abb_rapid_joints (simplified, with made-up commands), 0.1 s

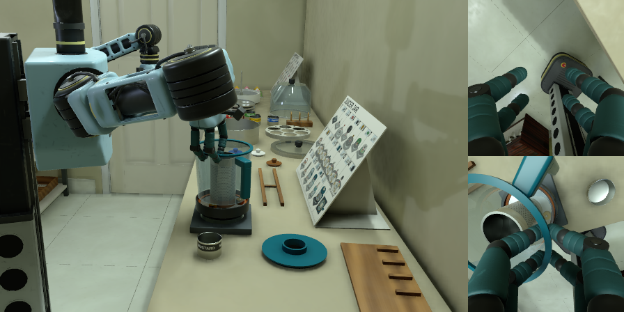R joints 116 58 -100 139 -78 80 32, 338 -135 197, 13 11 -99, -67 -72 -17, 0, tips 18 -6 130, 19 7 130, -19 7 130, -19 -6 130. L joints 123 106 -99 134 -80 112 -32, 289 392 215, 0 0 -100, 47 -88 0, 42, tips 18 29 131, 19 -29 131, -19 -29 131, -19 29 131. Torso joints 677. Base. Camera 46 -1102 521, 32 90 -31, 94 -33 2
T_ROB_R: MoveAbsJ [116.2,58.2,-99.9,138.7,-77.6,80.2,32.4], v10, fine, tool0;
T_ROB_R: g_MoveTo 0.0;
T_ROB_R: Set_thumb [18.5,-5.9,130.2];
T_ROB_R: Set_index [18.6,7.1,130.1];
T_ROB_R: Set_middle [-18.6,6.5,130.2];
T_ROB_R: Set_ring [-18.6,-6.1,130.0];
T_ROB_L: MoveAbsJ [122.7,106.2,-98.6,133.6,-80.2,112.3,-31.7], v10, fine, tool0;
T_ROB_L: g_MoveTo 41.9;
T_ROB_L: Set_thumb [18.4,29.1,131.1];
T_ROB_L: Set_index [18.6,-29.0,131.3];
T_ROB_L: Set_middle [-18.6,-29.4,130.9];
T_ROB_L: Set_ring [-18.6,29.0,131.3];
Set_torso [677.1];
Set_base [0.0,0.0,0.0];

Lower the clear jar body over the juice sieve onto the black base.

T_ROB_R: MoveAbsJ [115.4,58.6,-100.7,139.5,-79.5,79.3,32.6], v40, fine, tool0;
T_ROB_R: Set_thumb [18.6,16.6,116.0];
T_ROB_R: Set_index [18.6,-25.9,106.6];
T_ROB_R: Set_middle [-18.6,-25.5,108.1];
T_ROB_R: Set_ring [-18.6,26.8,105.0];
T_ROB_L: g_MoveTo 42.5;
T_ROB_L: Set_thumb [18.4,29.1,131.2];
T_ROB_L: Set_index [18.6,-29.2,131.5];
T_ROB_L: Set_middle [-18.6,-30.0,131.3];
